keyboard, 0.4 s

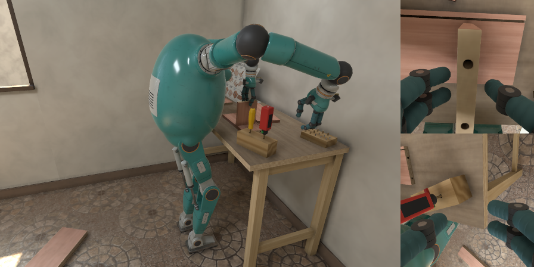R 398 339 890, -14 86 50, 27 52 -81, 40, tips 0 -29 145, 12 28 147, -12 28 147. L 277 411 1362, 0 100 -1, 32 -1 -95, 33, tips 0 26 145, 12 -24 146, -12 -24 147. Base. Camera 1325, 0 41 91, 100 -1 0

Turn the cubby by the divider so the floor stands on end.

R> x1 L> f58 x7 thumb 0 1 1 index 0 0 1 middle 0 -1 1
